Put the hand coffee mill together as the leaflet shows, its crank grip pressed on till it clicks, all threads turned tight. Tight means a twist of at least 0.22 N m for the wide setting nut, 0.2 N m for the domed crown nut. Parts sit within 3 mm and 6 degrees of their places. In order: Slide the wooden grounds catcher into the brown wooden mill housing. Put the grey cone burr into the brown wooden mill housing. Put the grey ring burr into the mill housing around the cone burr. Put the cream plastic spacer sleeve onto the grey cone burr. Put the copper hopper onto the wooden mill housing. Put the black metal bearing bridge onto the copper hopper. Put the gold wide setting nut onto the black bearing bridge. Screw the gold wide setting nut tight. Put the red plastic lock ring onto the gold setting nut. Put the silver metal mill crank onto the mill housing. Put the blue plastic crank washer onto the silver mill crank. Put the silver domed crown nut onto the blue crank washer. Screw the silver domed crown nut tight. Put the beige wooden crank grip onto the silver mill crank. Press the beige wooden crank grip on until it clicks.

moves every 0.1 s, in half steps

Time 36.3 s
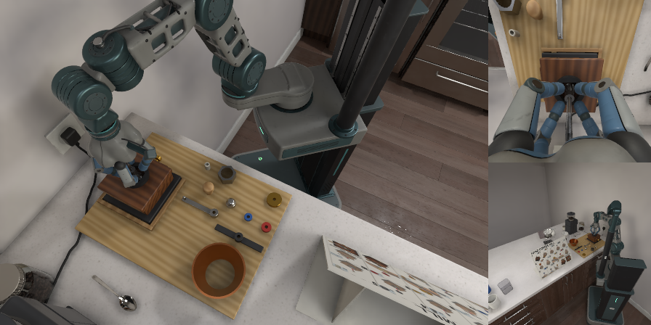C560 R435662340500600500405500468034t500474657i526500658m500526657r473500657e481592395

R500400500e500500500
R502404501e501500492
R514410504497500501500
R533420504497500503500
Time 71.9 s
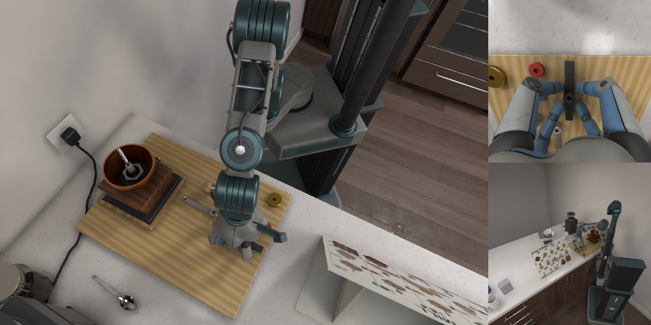C560 R499689307500600500405500468039t500471658i528500658m500529658r472500657e509590370

hold
Rt500505500i494500500m500495500r505500500
Rt500505500i494500500m500495500r505500500
Rt500505500i494500500m500495500r505500500
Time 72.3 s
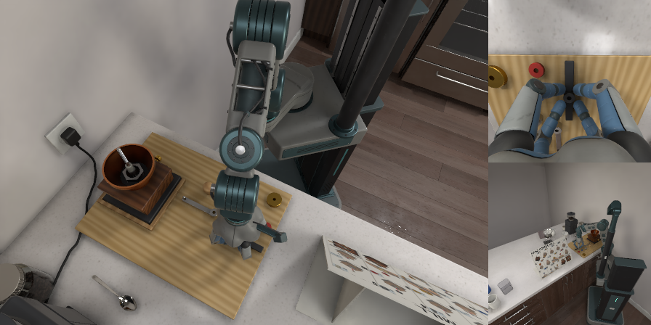C560 R499689307500600500405500468027t500477658i522500658m500523658r477500657e509590370

Rt500505500i494500500m500495500r505500500
Rt500505500i494500500m500495500r505500500
Rt500501500i499500500m500495500r501500500
Rt500503498i495500497m500497498r504500498
Rt500508496i488500494m500490495r511500495
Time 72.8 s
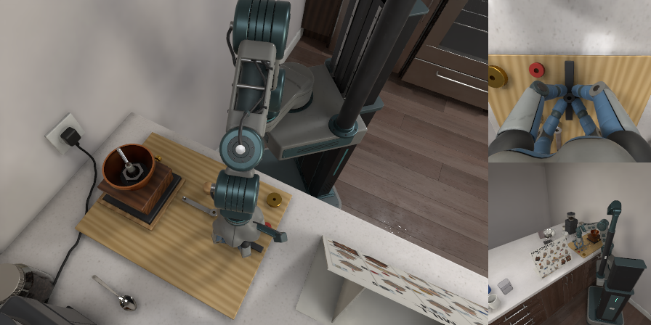C560 R499689307500600500405500468019t500481658i518500659m500519658r480500658e509590370

Rt500512494i481500490m500484491r518500491
Rt500513493i480500489m500482490r520500489
Rt500512494r519500490
hold
hold
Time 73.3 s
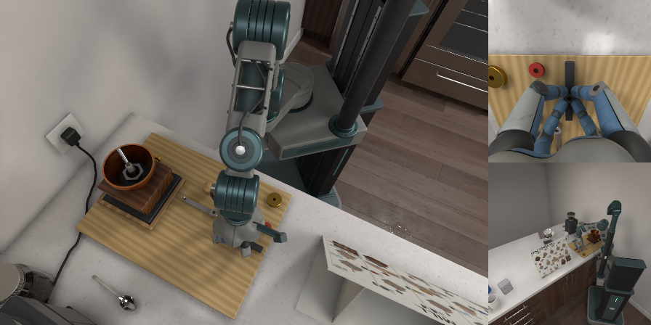C560 R499690307500600500405500468016t500482657i517500658m500518657r481500657e509590370

R495460502
R488422508
R468408519
R447416527
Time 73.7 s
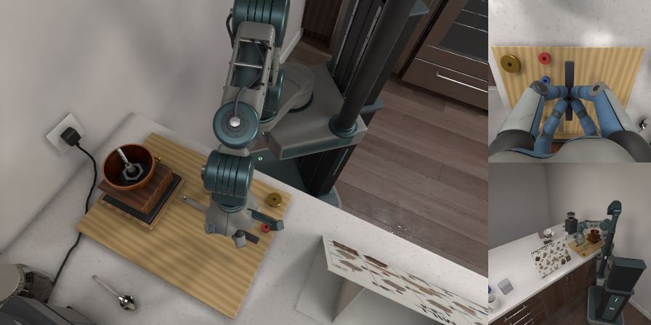C560 R495675310500600500405500468016t500482657i517500658m500518657r481500657e509588376

R431422533
R427428538
R426430540
R427430538
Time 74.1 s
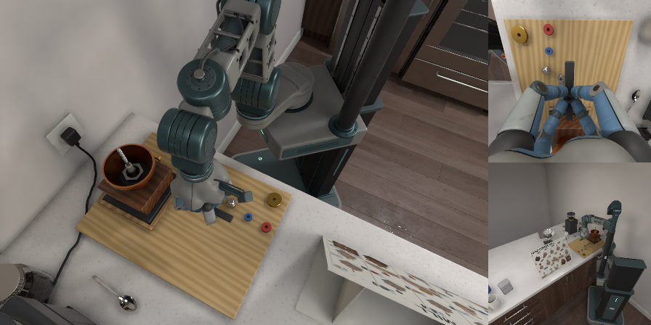C560 R479659317500600500405500468016t500482657i517500658m500518657r481500657e505587384

R427432538
R427432538
R425432537
R425432537
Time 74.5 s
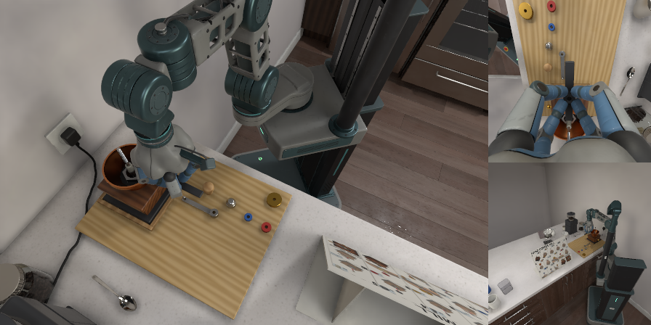C560 R464645325500600500405500468016t500482657i517500658m500518657r481500657e500587388

R422438538
R421448542
R418468543
R419488541
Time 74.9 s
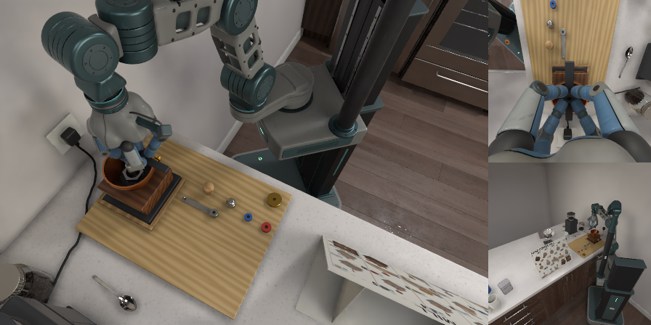C560 R447635334500600500405500468016t500482657i517500658m500518657r481500657e492589388

R422500538
R427506536
R455504524
R483502510
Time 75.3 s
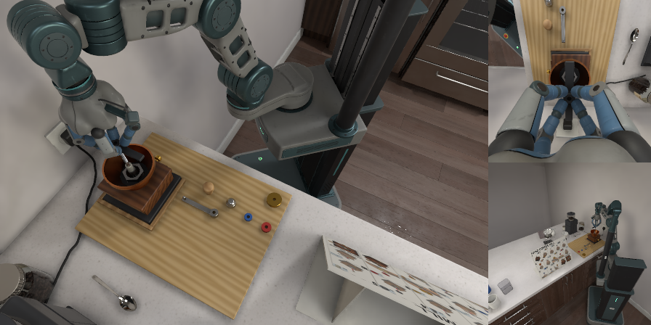C560 R434636340500600500405500468016t500482657i517500658m500518657r481500658e485591388

hold
hold
hold
R500500500500498500500
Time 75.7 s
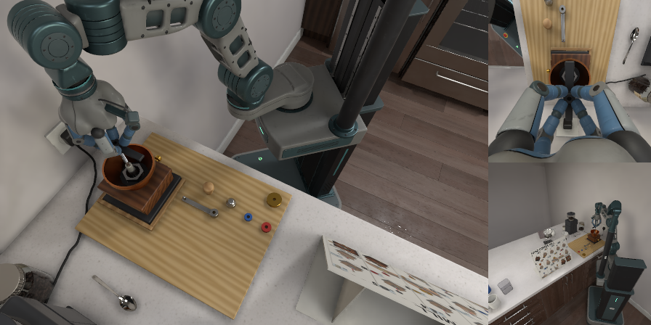C560 R434636340500600500405500468016t500482657i517500658m500518657r481500657e485591388

R501502498
R500504500
R500506500
R500508500
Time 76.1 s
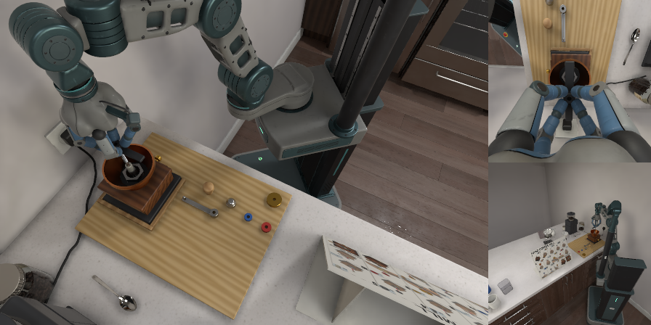C560 R435637340500600500406500467016t500482657i517500658m500518657r481500657e485591389

R500508500
R500506500
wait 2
Rt500511495m499483491r520500489
hold
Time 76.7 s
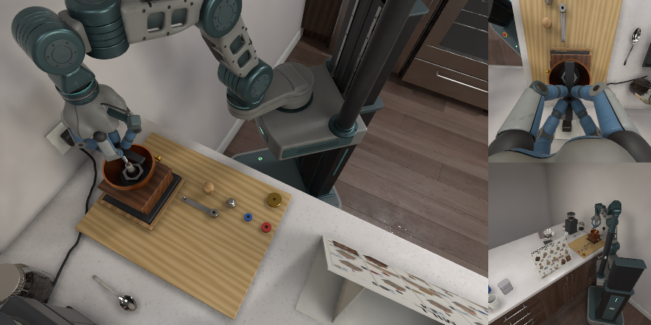C560 R434639340500600500405500467016t500482657i517500658m500518657r481500657e485591389

R500504500
R500526500
R500552500
R499564502
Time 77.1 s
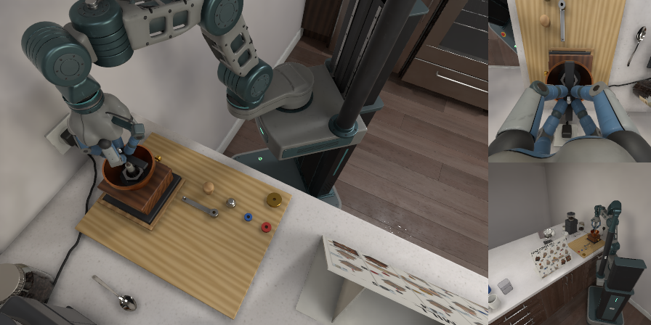C560 R434646340500600500405500467016t500482657i517500658m500518657r481500657e486590390

R499562502
R502546501
R502526501
R500510500
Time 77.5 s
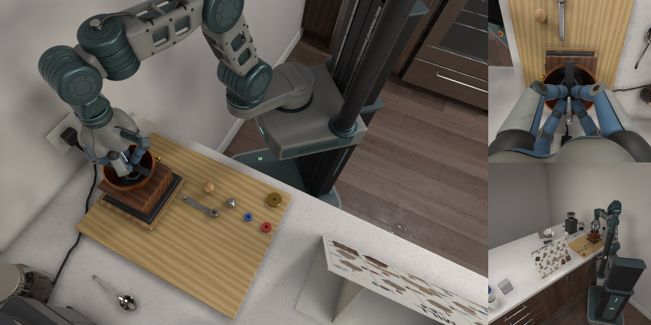C560 R435655340500600500405500467016t500482657i517500658m500518657r481500657e486590391

hold
R500500500
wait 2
Rt500506498i490500496m499491496r510500495
Rt500501500i499500500m500501500r499500500
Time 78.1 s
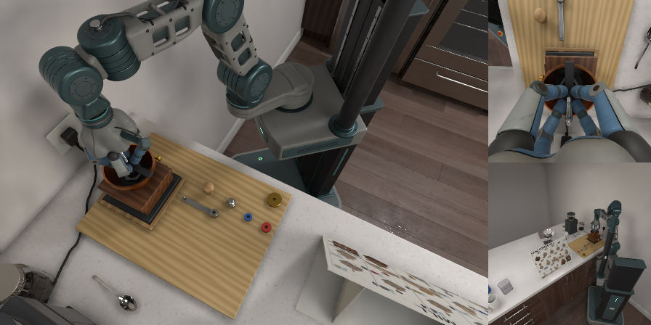C560 R435655340500600500405500467017t500482657i517500658m500518657r481500658e486590391

Rt500498500i502500500m500502500r498500500
Rt500496500i504500500m500504500r496500500
Rt500491499i511500499m500509499r492500499
Rt500491500i511500499m500508500
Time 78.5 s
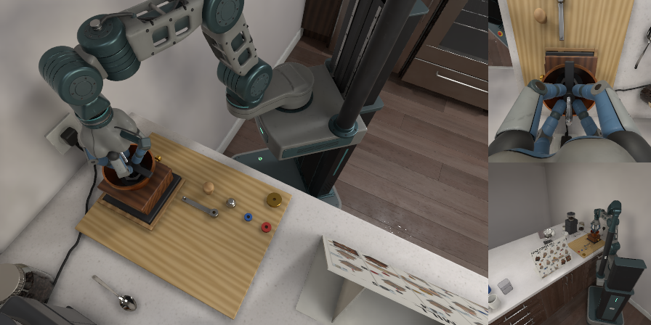C560 R435655340500600500405500467026t500477657i522500658m500522657r477500658e486590391

Rt500495500i507500499r495500500
Ri502500500
hold
hold
R500462500
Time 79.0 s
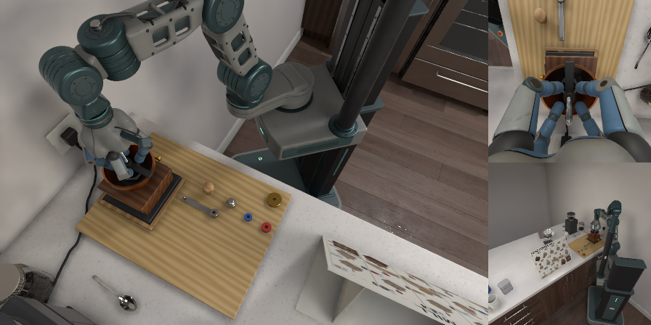C560 R435655340500600500405500467037t500472657i528500658m500528657r472500657e486590391

R499426502
R499408502
R500416500
R501448498
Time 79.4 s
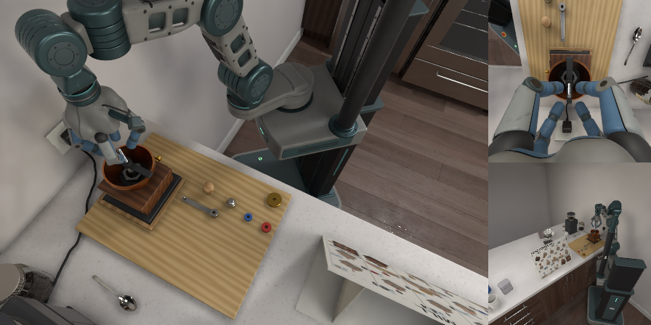C560 R434640340500600500405500467037t500472657i528500658m500528657r472500657e485591389

R502482501
hold
R500500500
hold
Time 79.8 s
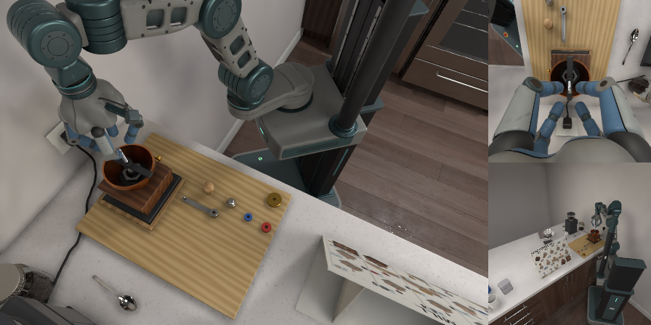C560 R435636340500600500405500467037t500472657i528500658m500528657r472500657e485591388

Rt500497501i505500502m500503501r495500502
Rt500481505i520500505m500519505r480500505
Rt500460506i564500499m500542506r436500499
Rt500446500i575500489m500556500r425500489
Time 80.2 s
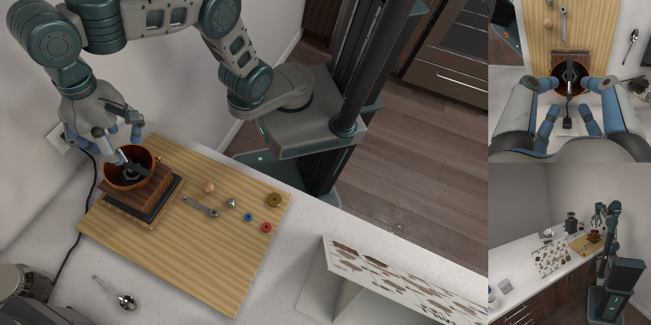C560 R435636340500600500405500467075t500452663i551500663m500546662r449500663e485591388

Rt500457495i565500482m500548495r435500482
Rt500474494i537500483r463500483
Ri517500489r483500489
Ri513500490r487500490
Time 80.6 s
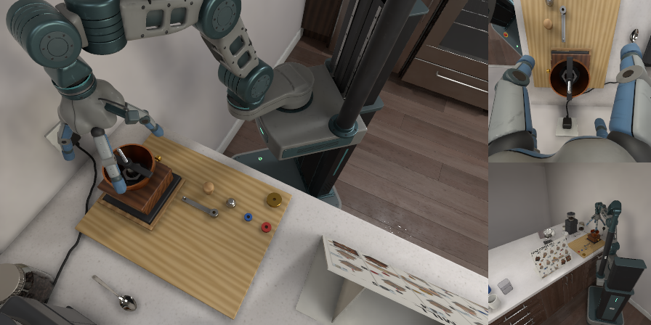C560 R435636340500600500405500467160t500408658i615500645m500592658r385500645e485591388

hold
R525502498497502503500t500511500m500489500
R570506496490506507500
R598512495487508510500t500510499m500489499e579474568
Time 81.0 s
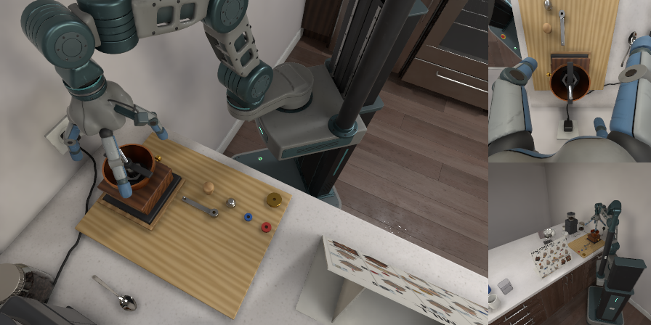C560 R441637339498600497405497469150t500416658i624500638m500585658r376500638e491588392

R596522496487508510500t500510499m500490499e556484581
R582532497488508508500t500511500m500489500e537492580
R588540495485510504500t500512500m500488500e536496577
R598546495483510504500t500512500m500488500e537502575
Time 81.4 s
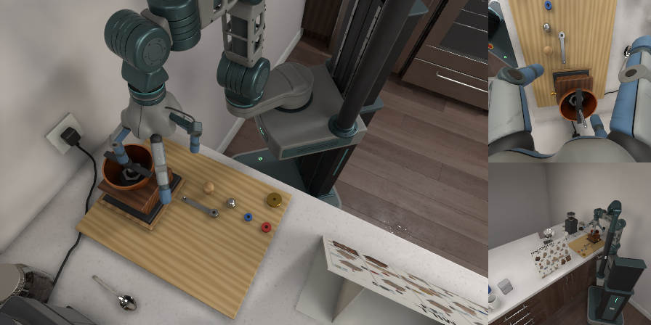C560 R460643338490599488404488477124t500429658i624500638m500573658r376500638e502586408

R603552495480508500500t500511500m500489500
R601554494478508499500t500512500m500488500
R601554494479508497500t500512500m500488500
R601554494478508495500t500512500m500488500
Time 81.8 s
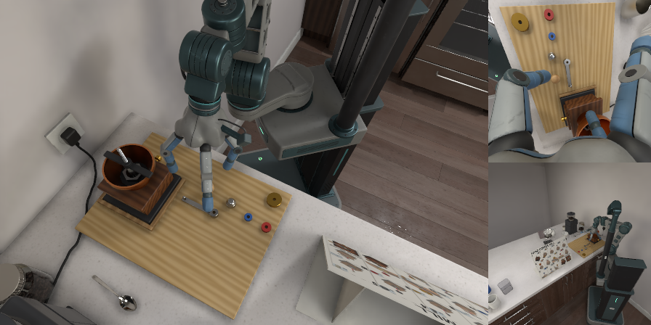C560 R481655337488596474402483486095t500444658i624500638m500559658r376500638e508589423

R599556493478506490500t500512500m500488500
R598556495480506487500t500512500m500488500
R592554495483504479500t500512500m500488500
R581552494489502475500t500506500m500488500e482502505
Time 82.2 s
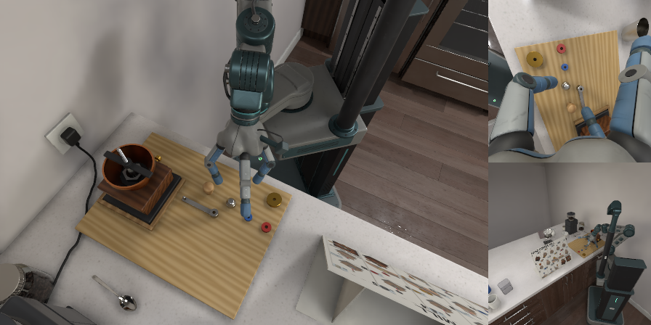C560 R501667335494592461401490493066t500459658i624500638m500545658r376500638e507594431

R568546495507502484500t500504500m500494500e475480463
R555540494528500495500m500499500e482464418
R550540491539498502500t500505498i499500501m500495498r501500501e504464392
R545544491540500502500t500501500i500500499m500498500r500500499
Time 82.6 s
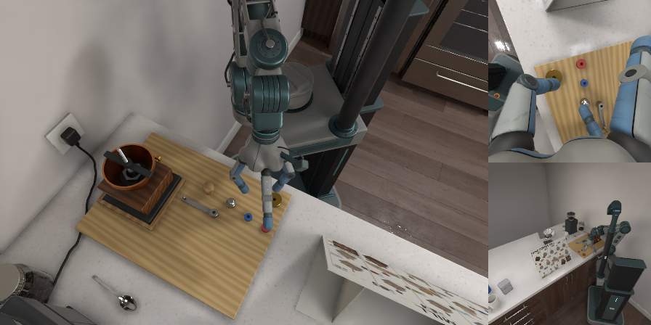C560 R514676334499597475400497493055t500464657i624500638m500538657r376500638e504588417

R544544493539500500500i500500499r500500499
R543542493537500496500t500498501i501500499r499500499
R528528495523500497500
hold
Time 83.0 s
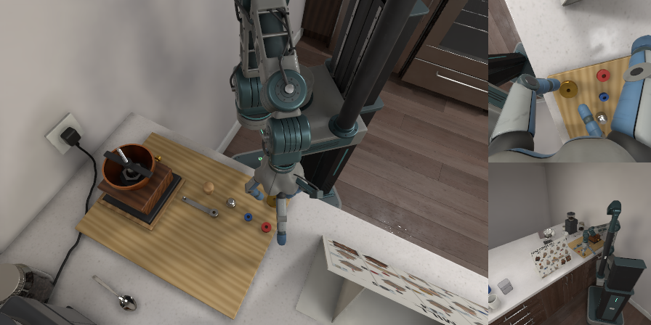C560 R522684333500600500400500493054t500464658i624500637m500537658r375500637e510586396

hold
hold
hold
R500516500
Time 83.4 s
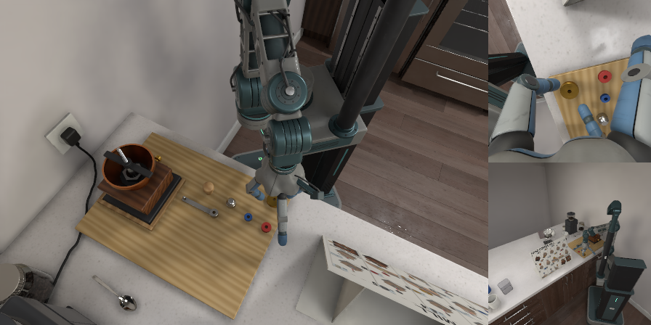C560 R522684333500600500400500493054t500464658i625500638m500537658r375500637e510586396

R500532500
R501526498
hold
R499500502500500500500
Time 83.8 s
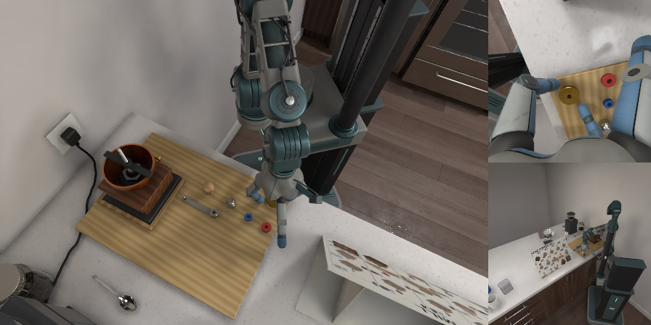C560 R523689333500600500400500493054t500464658i625500638m500537658r375500638e511586394

hold
hold
hold
R500502500
R500506500
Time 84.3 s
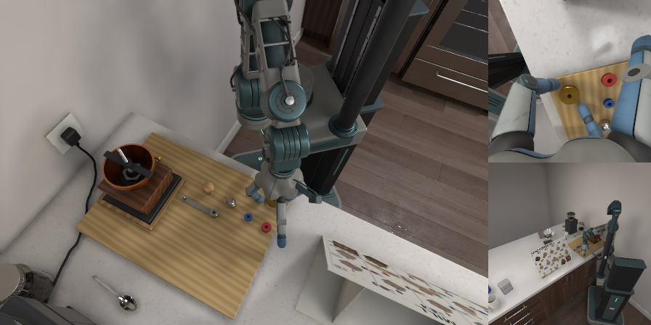C560 R522689333500600500400500493054t500464658i625500638m500537658r375500638e511586393

R500508500
R500508500
R500508500
R500500500
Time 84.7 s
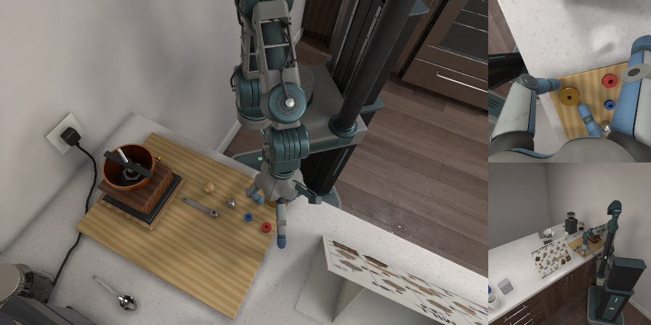C560 R522690333500600500400500493054t500464657i625500638m500537658r375500638e511586393

hold
hold
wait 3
R500496500t500505500m500494500
R500492500
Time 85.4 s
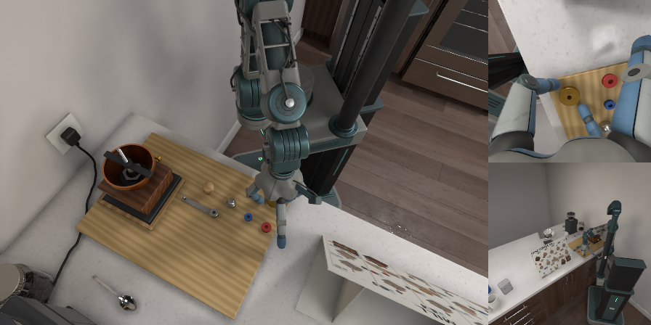C560 R522690333500600500400500493054t500464658i625500638m500537658r375500638e511586393

R500492500t500505500m500494500
Rt500505500m500494500
Rt500505500m500495500
Rt500505500m500494500
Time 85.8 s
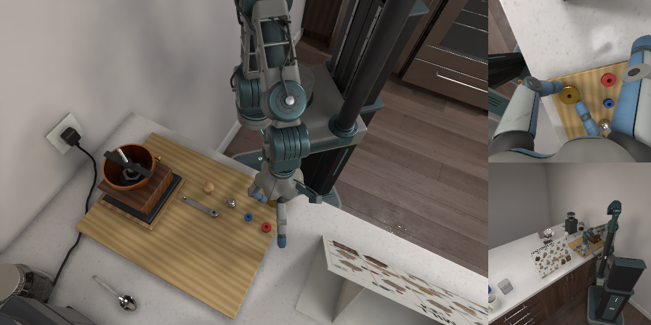C560 R522689333500600500400500493039t500471658i625500638m500529658r375500638e511586393

Rt500505500m500494500
Rt500505500m500494500
Rt500505500m500499500
Rt500502499i499500501m500495498r501500501
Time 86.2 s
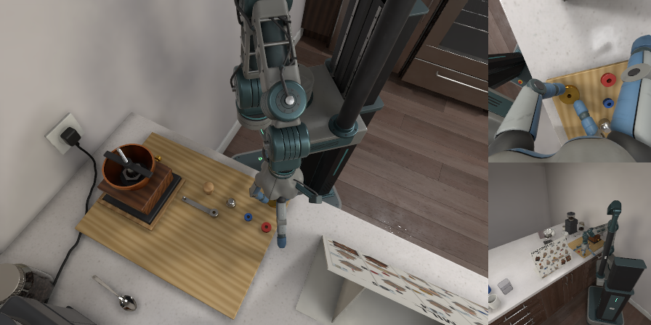C560 R522689333500600500400500493029t500477658i625500638m500525658r375500638e511586394

Rt500505497i496500504m500490495r504500504
Ri494500505r506500505
Rt500505498i495500505r505500505
Rt500504499i496500504m500493498r504500504
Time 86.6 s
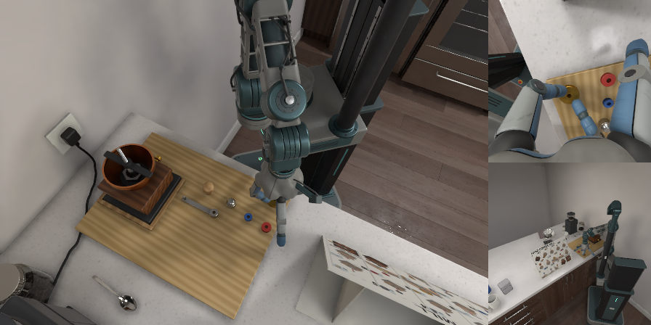C560 R522689333500600500400500493020t500480656i619500643m500519656r381500642e511586394

Rt500504499i495500504m500492498r506500504
Ri497500503m500491497r503500503
Rt500505498i497500502m500490496r504500503
Rt500506497i497500502m500489495r506500504
Rt500507497i496500503m500488494r504500503
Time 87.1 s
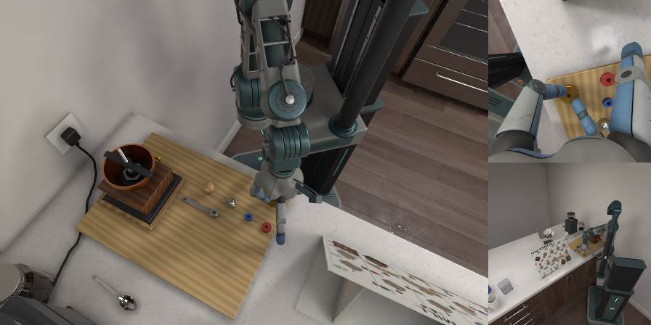C560 R522689333500600500400500493020t500480656i614500646m500519656r387500647e511586394

R497482501i494500504m500487493r505500503
R493446501t500508496i494500504m500486493r505500503
R475424502500480500500t500509495i495500503m500485492r505500503
R454428506500444500500i495500503r506500504
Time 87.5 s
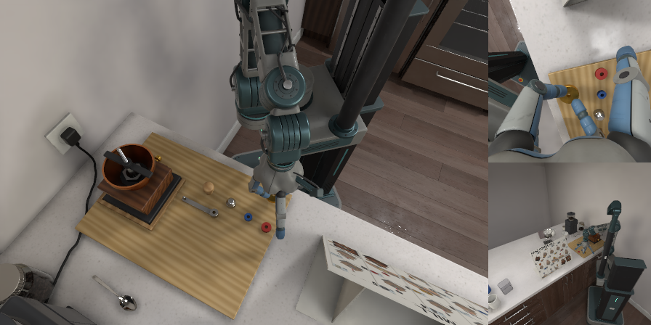C560 R520679333500600500401500488019t500480656i608500650m500518656r393500651e509586399

R434440506500416500500t500509496i494500503r506500503
R423448506502404501500i494500503
R418452508502404501500
R416454507500404500500i495500503r504500502
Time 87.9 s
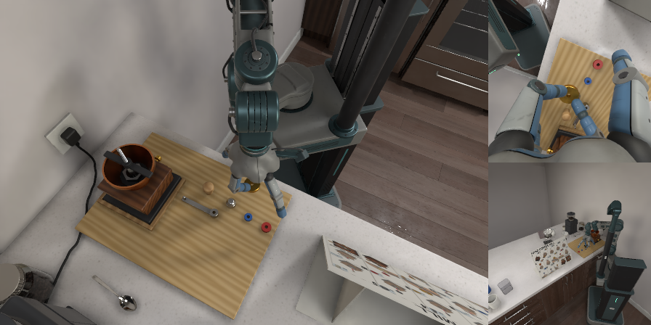C560 R505668335500600500429500430019t500480656i602500654m500518656r399500654e505586405

R416452507499404502500
R416452507499404502500
R419454506501404503500
R417454505501404503500
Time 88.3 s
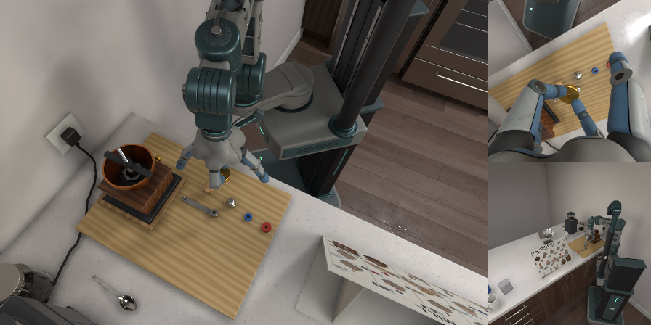C560 R487658336500600499492499400019t500480656i598500656m500518656r402500656e500586407

R419454506501404503500
R418454508502404501500i501500499r501500500
R418454508500404500500
R417454505499404502500
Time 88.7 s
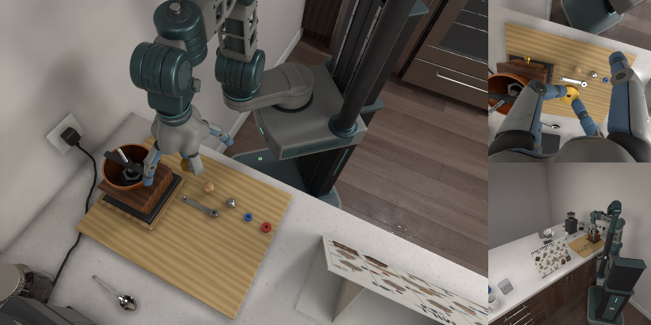C560 R470648338501600500559500419019t500480656i599500655m500518656r403500656e495587405

R419452506499404502500i498500500
R419452506499404502500
R417452505500404500500e461516470
R417458505500404500500
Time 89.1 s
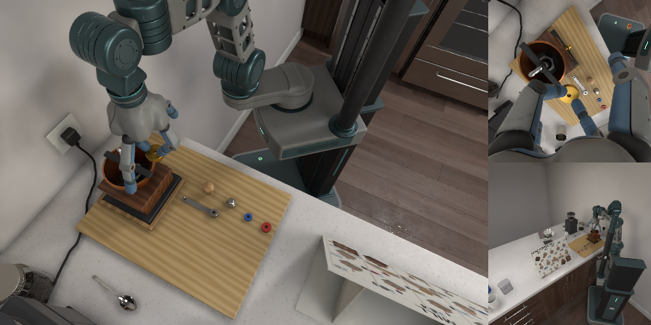C560 R452638339500600500597500477008t500485654i597500656m500512653r403500656e488589400

R411478509501406503500t500505498m500491496
R414496508499408502500t500502499
R437504503500432500500t500495505i527500482m500509508r473500482
R469504502
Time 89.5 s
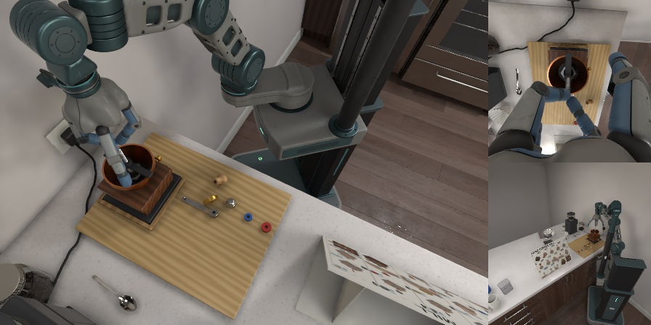C560 R435635341501600500592499538000t500488654i602500653m500506651r398500653e478594394

Rt500497504i522500485m500506506
Rt500503501m500500502
R500500500500500500500t500505500m500496501
Rt500505500m500495500
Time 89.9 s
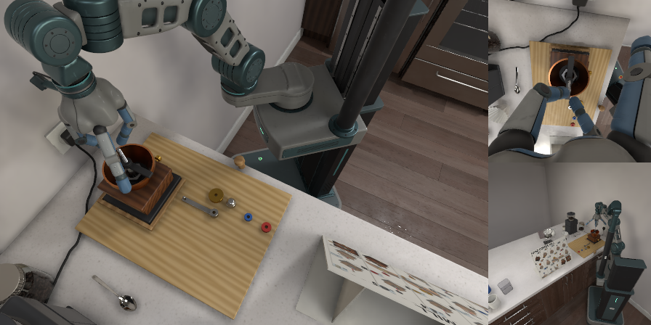C560 R435635341501600500591499541005t500487657i624500638m500511657r377500638e477594393

Rt500505500m500495500
Rt500505500m500496500
Rt500502499m500497499
Rt500507496i497500503m500489494r503500503
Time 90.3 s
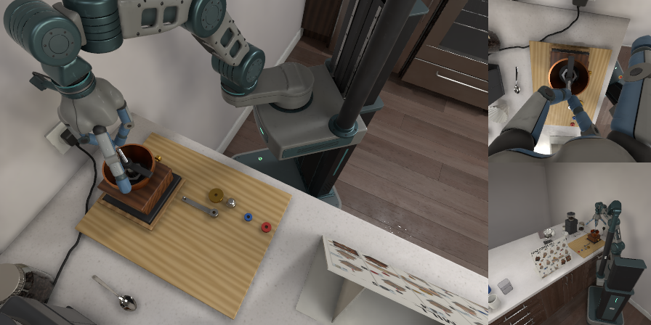C560 R435635341501600500591499541000t500491658i624500638m500508658r376500638e477594393

Rt500504498i494500505m500493497r506500505
Ri493500506r507500505
Ri493500505r507500505
Rt500503498i494500505m500495497
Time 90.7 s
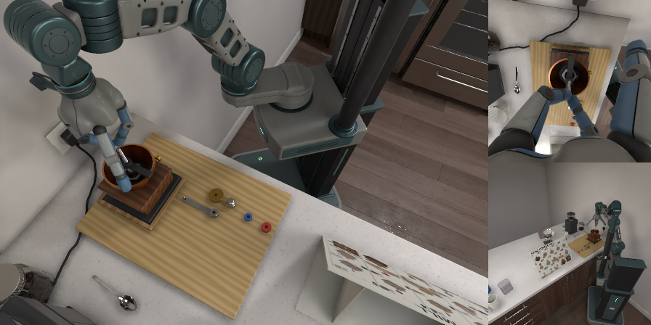C560 R435635341501600500591499541000t500492658i617500643m500507658r383500644e477594393

Ri495500504r502500502
Ri496500503
Rr502500502
Rr503500503
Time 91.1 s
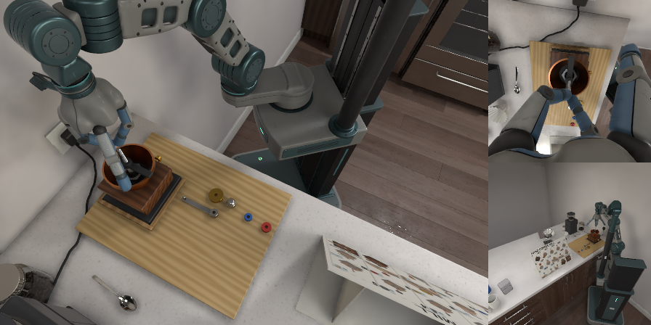C560 R435635341501600500591499541000t500491657i612500648m500507658r385500646e477594393

hold
Rr502500502
Rt500502498m500496497r498500498
Rr496500497
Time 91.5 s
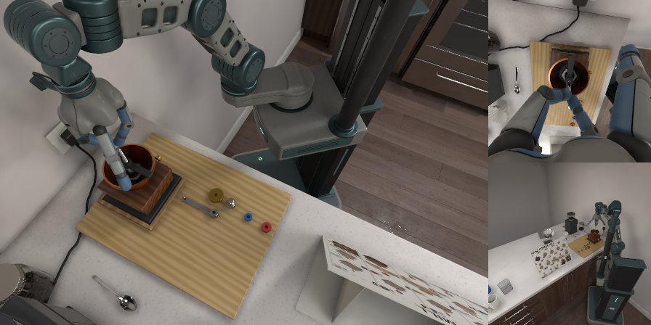C560 R435635341501600500591499541000t500491657i612500648m500507657r387500648e477594393

Rt500502499
Rm500496498r497500498
hold
hold
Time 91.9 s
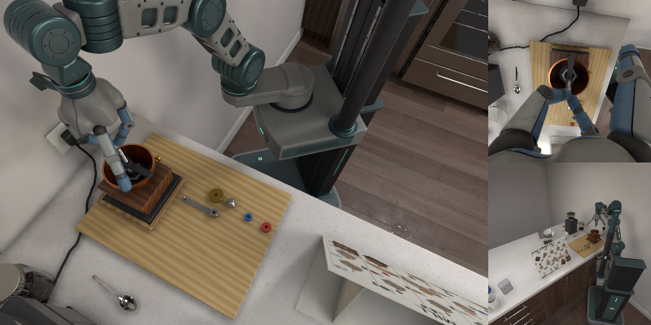C560 R435635341501600500591499541000t500491657i611500648m500507657r384500645e477594393

Rm500496498
hold
hold
hold
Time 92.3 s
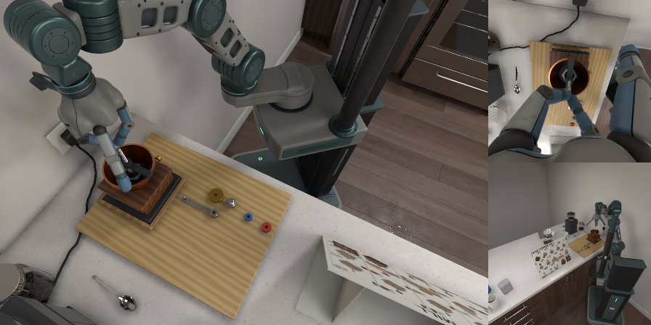C560 R435635341501600500591499541000t500491657i611500648m500507657r383500645e477594393

hold
hold
hold
hold
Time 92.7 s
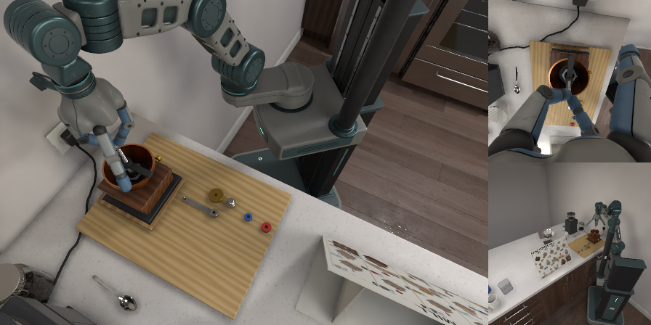C560 R435635341501600500591499541000t500491657i611500648m500507657r383500645e477594393

hold
hold
hold
hold
